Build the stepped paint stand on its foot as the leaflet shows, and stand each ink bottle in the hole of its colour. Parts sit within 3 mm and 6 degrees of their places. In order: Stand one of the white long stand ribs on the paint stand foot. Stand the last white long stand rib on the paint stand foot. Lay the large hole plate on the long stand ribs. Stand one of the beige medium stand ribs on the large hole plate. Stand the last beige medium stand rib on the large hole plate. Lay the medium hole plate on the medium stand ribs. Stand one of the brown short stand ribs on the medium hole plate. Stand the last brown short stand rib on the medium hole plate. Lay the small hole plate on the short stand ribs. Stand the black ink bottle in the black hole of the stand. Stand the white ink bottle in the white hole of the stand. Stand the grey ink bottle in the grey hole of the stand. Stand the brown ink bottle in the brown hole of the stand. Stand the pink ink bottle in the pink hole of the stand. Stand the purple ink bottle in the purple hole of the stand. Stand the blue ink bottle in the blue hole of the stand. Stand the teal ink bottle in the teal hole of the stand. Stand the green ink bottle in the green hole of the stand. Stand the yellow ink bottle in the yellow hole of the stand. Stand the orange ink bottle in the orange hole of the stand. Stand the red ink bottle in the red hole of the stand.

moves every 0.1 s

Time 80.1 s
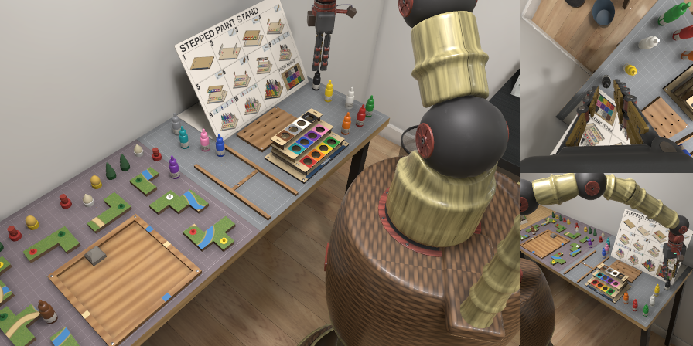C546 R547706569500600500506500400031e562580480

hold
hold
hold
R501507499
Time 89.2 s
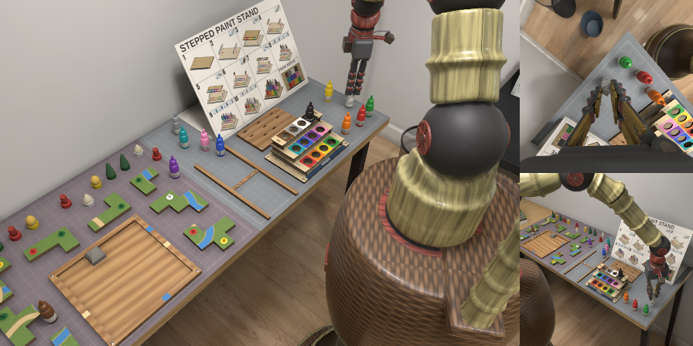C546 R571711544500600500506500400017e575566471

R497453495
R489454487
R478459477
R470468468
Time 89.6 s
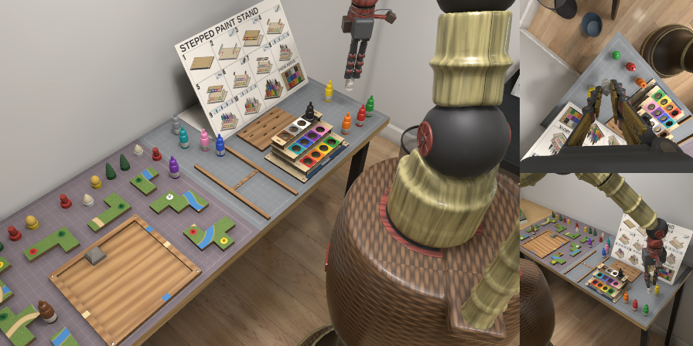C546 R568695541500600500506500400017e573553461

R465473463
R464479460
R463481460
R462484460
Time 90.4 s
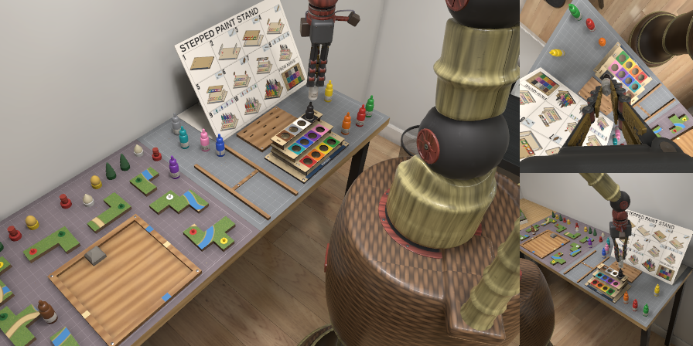C546 R537680509501600500506500400017e559536438

R482514480
R493525491
R499529497
R501525499
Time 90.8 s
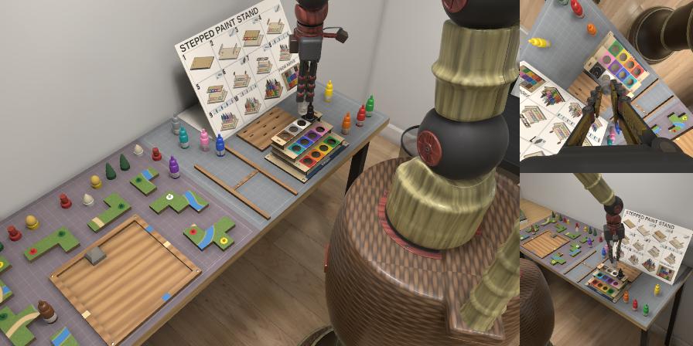C546 R530687502500600499506499400017e556539440

R501517498
R500509498
R500503499
R501500499
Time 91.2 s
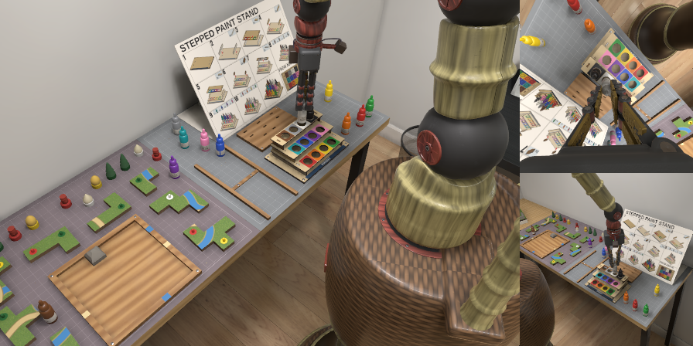C546 R530695502500600500506500400017e554542443

hold
R501499499
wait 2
R501500499
R501503499499501500500
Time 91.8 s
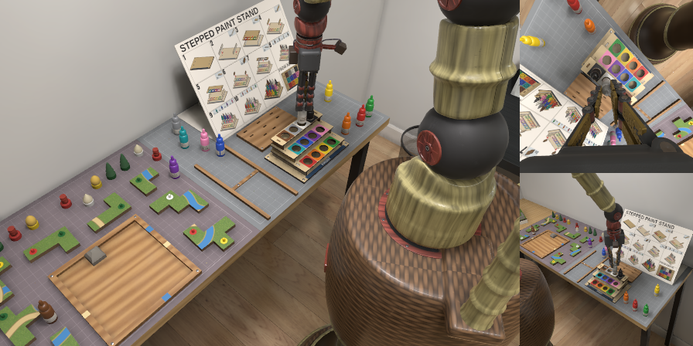C546 R530695502500600500506500400017e554543443

R501507499
R501510500
R501511499
R501511498
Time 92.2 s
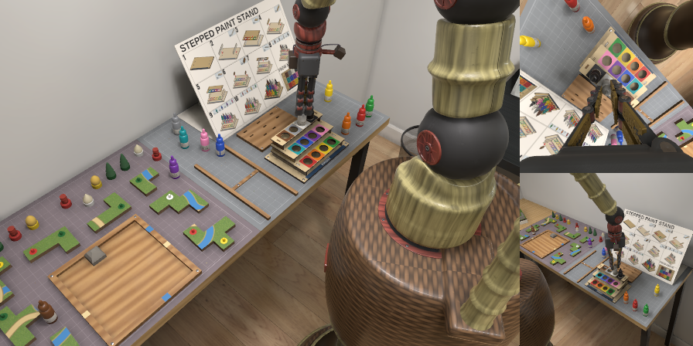C546 R531700503500600498505498400017e553546446

R501507498
R501503499500500500510
R501500499501500500509
R501500499
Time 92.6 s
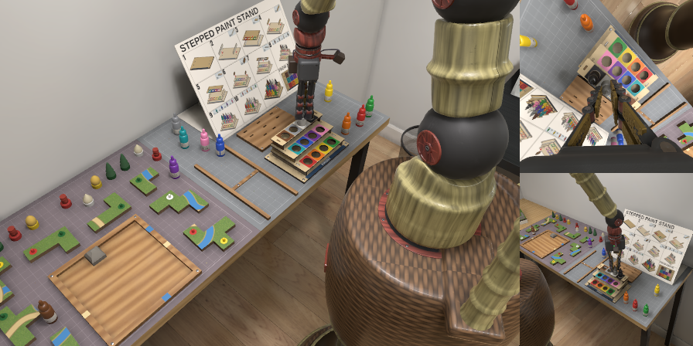C546 R531702503500600499505499400018e553547447

hold
hold
hold
hold
hold
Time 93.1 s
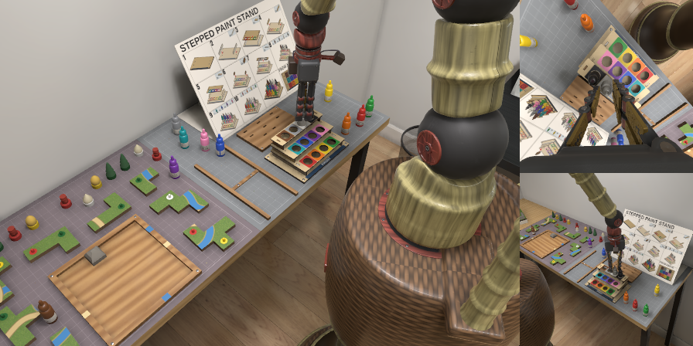C546 R531703503500600499505499400027e553547447

R501487499
R500477499
R498472498500503501500
R495476495499507501505
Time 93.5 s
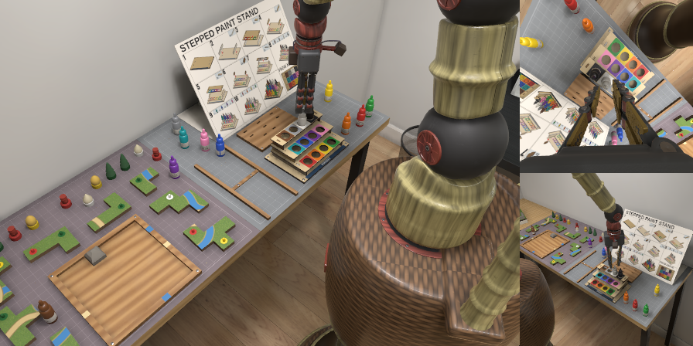C546 R530694502499600499502499400027e554543444

R483478495500516501500
R469482493500526501500
R456488491500532502500
R450496489500535502500
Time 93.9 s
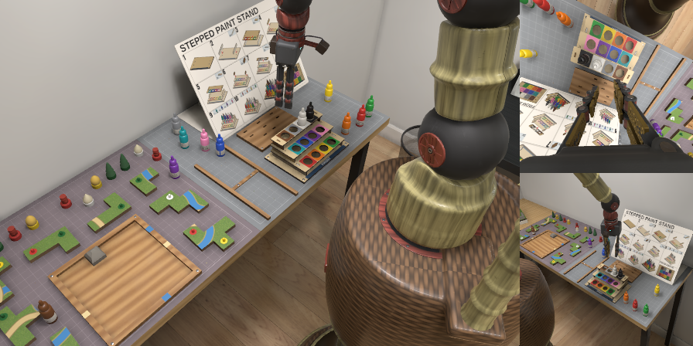C546 R518689500498600500471500404032e550540439

R447501488501536502500
R445502488501536502500
R445502488501536503500
R445502489502536503500
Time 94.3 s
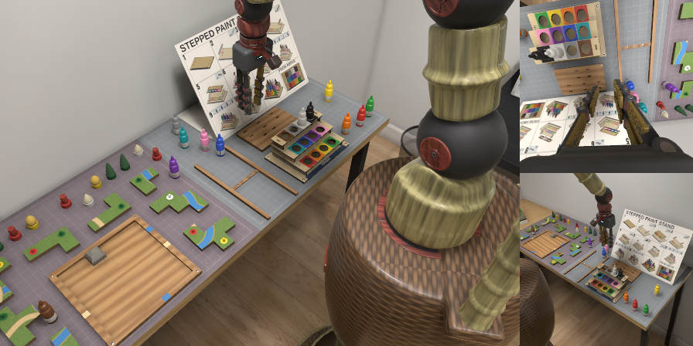C546 R492690495497600504423500437032e539543436

R445503489502536502500
R445504490502536502500
R447504494502537501500
R449505499502537501500
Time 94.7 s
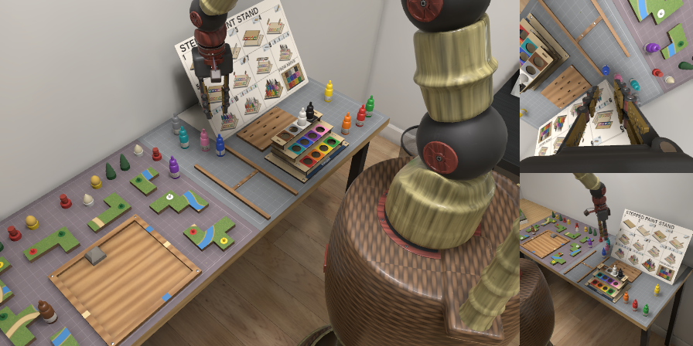C546 R472692492499600508403501478032e526548434

R450506507503536501500
R452509514502535501500
R454510524502534501500
R460513532502533500500
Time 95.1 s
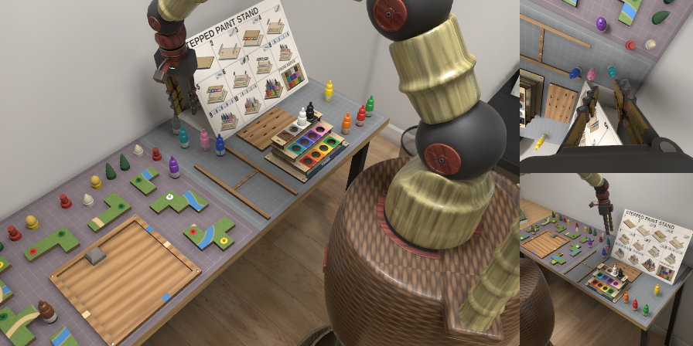C546 R451696498504599510404501528032e512561438

R467515531502531500500
R474517525502528500500
R483515516502519501500
R492512508502511501500
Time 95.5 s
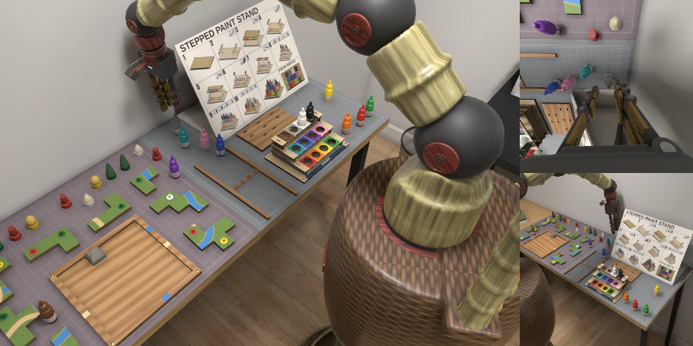C546 R439705510509599510423501564032e502579445

R498506503501505501500
R500503500501502500500
R500500500501501500500
hold
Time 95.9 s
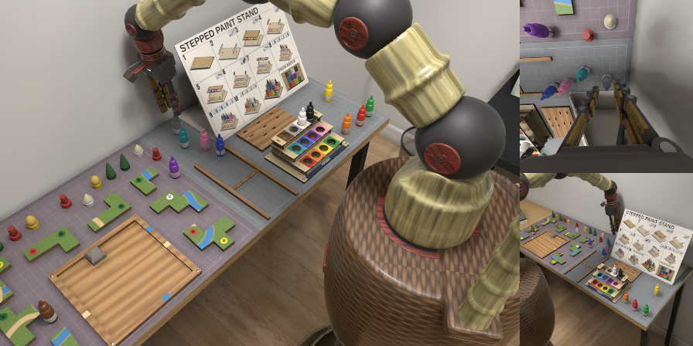C546 R438706510510599510426501567032e501583446

hold
hold
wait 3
R502497498
hold
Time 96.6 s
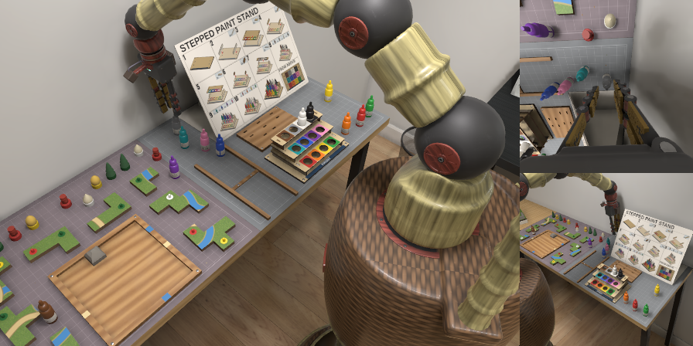C546 R438706510510599510425501567032e501582446

hold
hold
R501506501
R501515502
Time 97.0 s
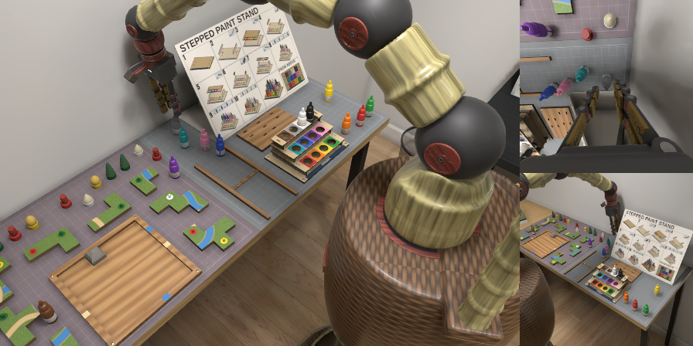C546 R438708511510599510426501567032e501583446

R503521502
R502519502500500501483
R502511501
hold
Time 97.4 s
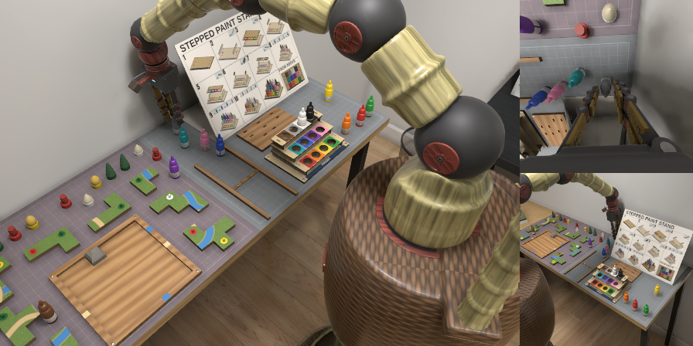C546 R439716512509599510426500567032e500589448

R501497498
hold
hold
hold
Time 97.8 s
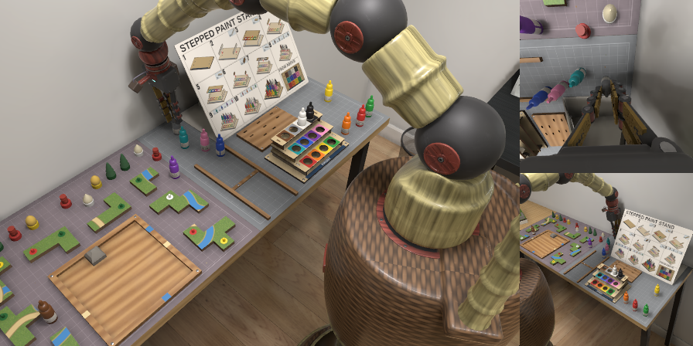C546 R439715512509599510426500567018e500588448

hold
hold
R501487499
R501475499
R501466499500499500500
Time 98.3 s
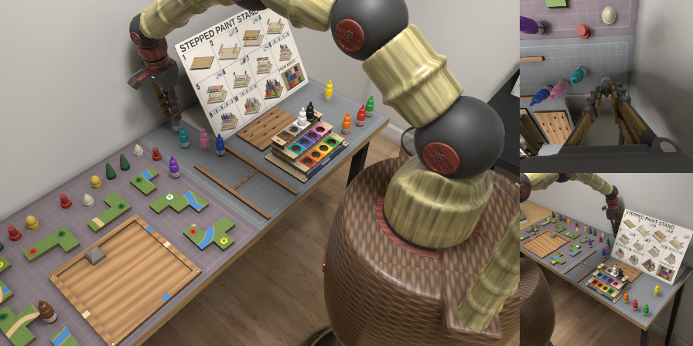C546 R439713512509599510425500567018e501585447

R503466496500498499500
R507461491500495500500
R512458485500491500500
R521465477500479500500
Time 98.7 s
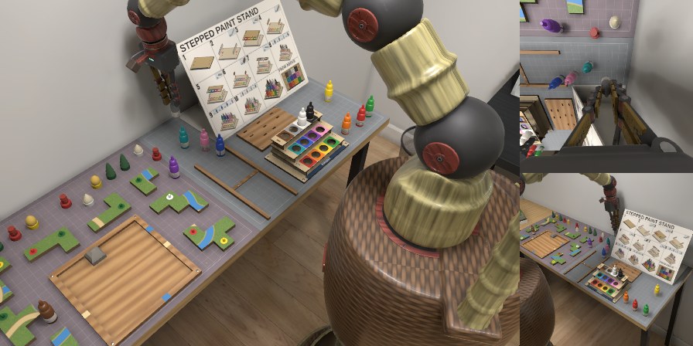C546 R441696509508599511421499561018e505572443

R529477472500468499500
R539489470500464499500
R545495471500463500500
R548499477499463500500
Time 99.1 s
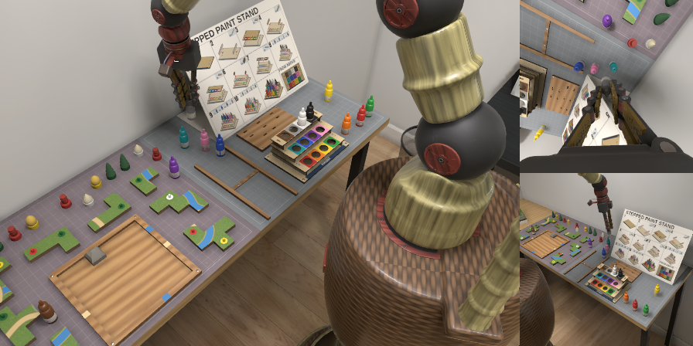C546 R456690497501599515401499516018e517554434

R549499485499463499500
R550500493499463499500
R551500497500462499500
R553499499500462500500
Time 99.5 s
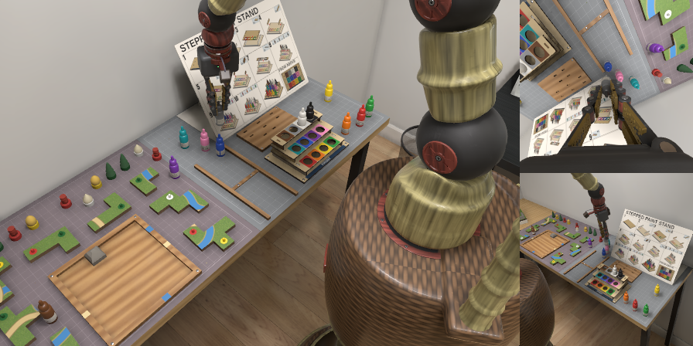C546 R477691494494599513407499462018e530545433

R554498500500463500500
R554498502500463499500
R554499502500463499500
R555500501500463499500
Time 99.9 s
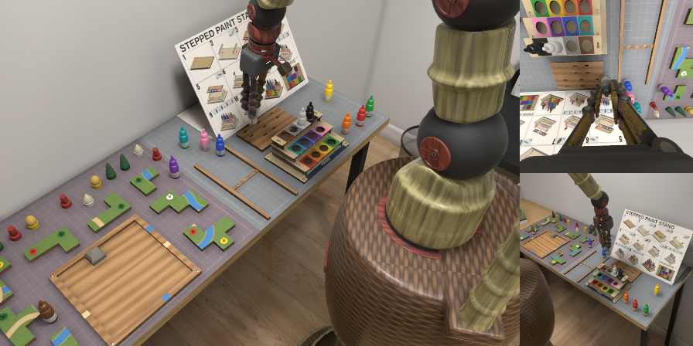C546 R499691494488599507439498421018e544540435

R555499502500462499500
R550500502501463499500
R543503501501465499500
R531505500500473499500
